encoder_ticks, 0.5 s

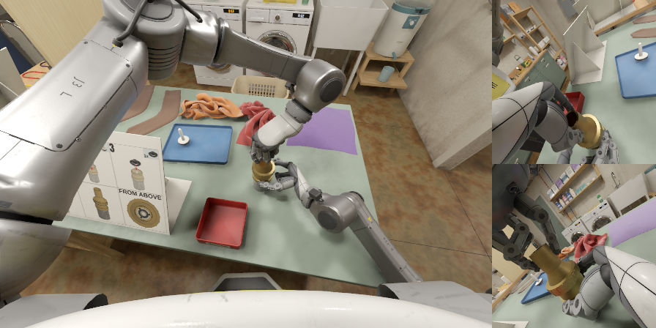R joints -8 31 -17 124 -136 29 -118, 466 -71 77, 25 92 -31, 97 -26 0, 56, tips 13 18 134, 25 89 138, 7 92 135, -11 46 61. L joints 104 11 -100 73 -61 103 13, 470 -69 161, 0 1 -100, 46 -89 -1, 15, tips 15 -29 133, 18 -74 135, 7 -48 68, -11 -46 60. Torso joints 703. Camera 129 -5 592, 59 -2 -81, -3 -100 0
1955,2400,1852,3454,502,2375,704,56,13,18,134,25,89,138,7,92,135,-11,46,61,3231,2176,911,2881,1352,3223,2191,15,15,-29,133,18,-74,135,7,-48,68,-11,-46,60,703

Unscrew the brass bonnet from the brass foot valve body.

1954,2399,1854,3457,502,2379,706,41,14,62,119,24,81,138,6,60,126,-11,46,61,3134,2320,941,2923,1576,2993,2772,1,17,-70,115,24,-27,111,7,-48,68,-11,-46,60,702
